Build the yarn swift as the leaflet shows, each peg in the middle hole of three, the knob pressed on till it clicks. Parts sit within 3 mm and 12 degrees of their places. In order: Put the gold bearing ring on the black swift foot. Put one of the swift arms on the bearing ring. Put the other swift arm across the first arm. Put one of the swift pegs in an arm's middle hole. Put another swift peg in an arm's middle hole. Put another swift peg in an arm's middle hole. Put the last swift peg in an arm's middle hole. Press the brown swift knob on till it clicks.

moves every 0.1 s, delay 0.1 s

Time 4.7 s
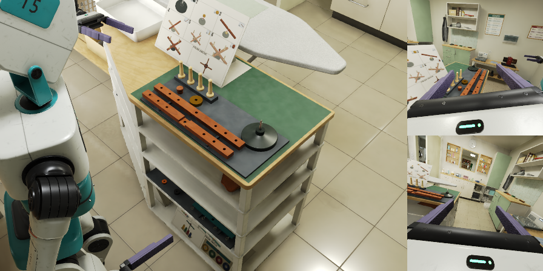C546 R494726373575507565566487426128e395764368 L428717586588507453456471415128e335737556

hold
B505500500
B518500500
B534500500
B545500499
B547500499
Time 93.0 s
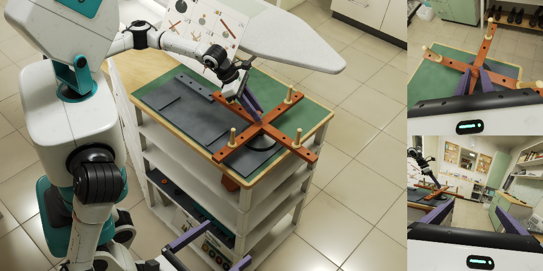C546 R517726383576507565565487425128e418764378 L552754517558579481469500405026e448706567

L508504498
L503506499
L500505500
L500503501
hold
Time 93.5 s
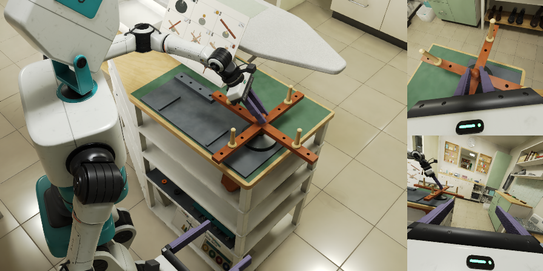C546 R517726383576507565565487425128e418764378 L555756516558579481469500405026e450707566

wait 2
L500500500
L500501500
L500504500
L500507500
L500507500
L500509500
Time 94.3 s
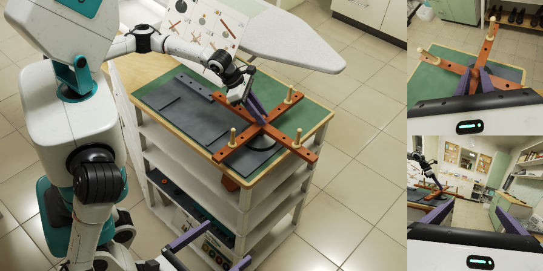C546 R517726383576507565565487425128e418764378 L555757516558579481469500405026e450707566

L500511500
L499513501500500501500
L499514501
hold
L500509501
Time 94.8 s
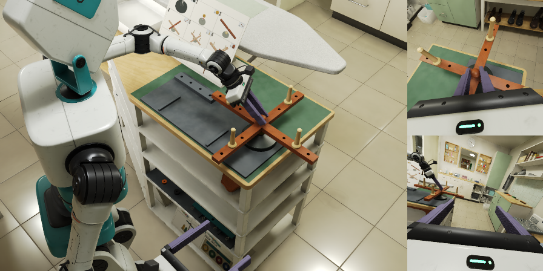C546 R516725383576507565565487425128e418764378 L555758516560577480469500405026e449708566

L500505500
L500502500
L500498500
L500497500
L500495500
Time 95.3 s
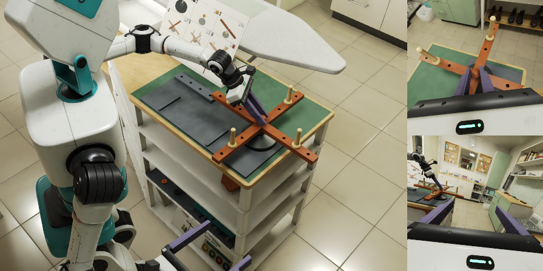C546 R517726383576507565565488425128e418764378 L555758516559579481469500405026e449708566

hold
hold
L500497500
L500499500500500499522
hold
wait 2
